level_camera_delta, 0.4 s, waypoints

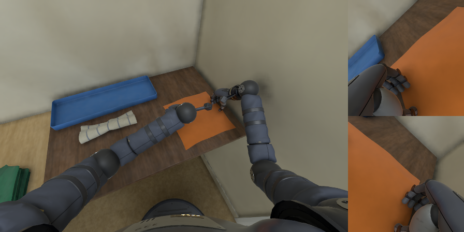R 229 581 501, -1 100 0, -46 0 89, 40, tips 15 19 124, 21 75 125, 4 74 126, -13 75 121, -28 77 110. L 19 582 404, -1 100 0, 34 0 -94, 38, tips 15 -21 124, 21 -74 125, 4 -74 125, -12 -75 122, -27 -77 109. Base. Head -5 53. Camera 605, 0 80 60, 100 0 0

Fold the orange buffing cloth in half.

R500512500500500500499t500500500i500500500m500500500r500500500l500500500 L501511500500500499501t500501500i500501500m500500500r500499500l500500500 B500500500
